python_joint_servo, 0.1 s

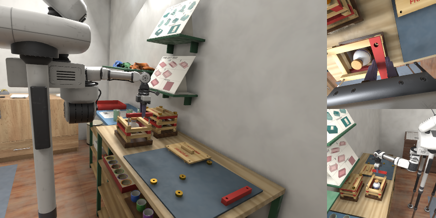R joints -87 108 83 111 71 90 -20, 632 219 207, 1 0 -100, -9 -100 -1, 23. Torso joints 646. Base. Camera 116 -753 490, 55 80 -21, 83 -55 9
arm.servo_j([-1.526, 1.880, 1.450, 1.945, 1.247, 1.562, -0.350])
arm.gripper.move(0.023)
torso.move(0.646)
base.move(0.000, 0.000, 0.000)

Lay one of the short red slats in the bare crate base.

arm.servo_j([-1.525, 1.873, 1.461, 1.950, 1.256, 1.554, -0.353])
arm.gripper.move(0.014)
